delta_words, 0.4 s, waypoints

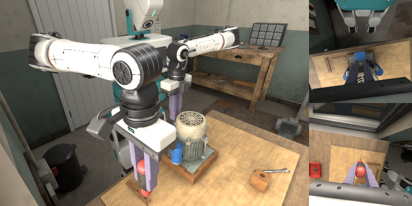R -28 337 255, 0 100 0, -71 0 71, 28. L 76 396 599, 0 100 0, 73 0 69, 18. Base. Camera 597, -1 49 87, 100 2 0

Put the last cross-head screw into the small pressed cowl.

R up 1 close 28 L right 34 up 16 away 45 cw 21 B500500500
